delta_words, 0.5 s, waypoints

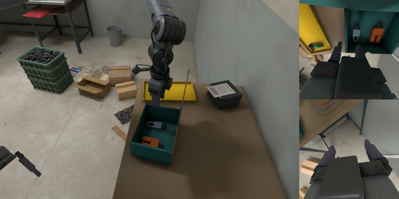R -360 533 183, 60 71 -37, -55 3 -84, 94. L 38 512 518, 1 100 0, -41 0 -91, 44. Base. Camera 651, 0 70 71, 100 -1 0

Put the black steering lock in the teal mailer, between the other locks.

R right 0 tipaway 0 L left 2 down 30 away 114 cw 35
